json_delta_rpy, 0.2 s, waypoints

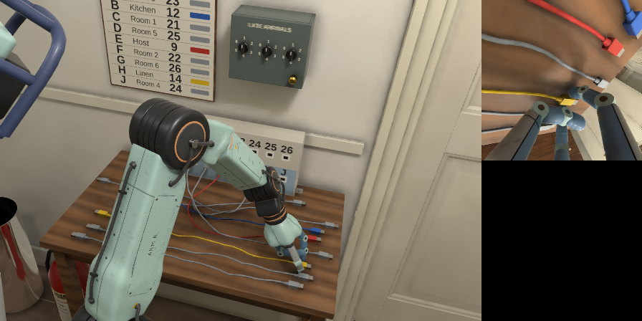R 366 -289 11, -1 -45 -89, -3 -89 45, 29, tips 0 26 111, 18 11 147, -18 11 147. Base. Camera -409 -289 843, 80 17 -57, 24 -97 6

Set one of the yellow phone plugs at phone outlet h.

{"arm": {"grip": 0.04, "thumb": {"thumb_x": 0.0, "thumb_y": 0.0, "thumb_z": -0.3}, "index": {"index_x": -14.0, "index_y": -8.4, "index_z": -8.0}, "middle": {"middle_x": 13.7, "middle_y": -8.2, "middle_z": -7.9}}, "base": {"forward": 0.1, "left": 0.0, "turn_left": 0.0}}
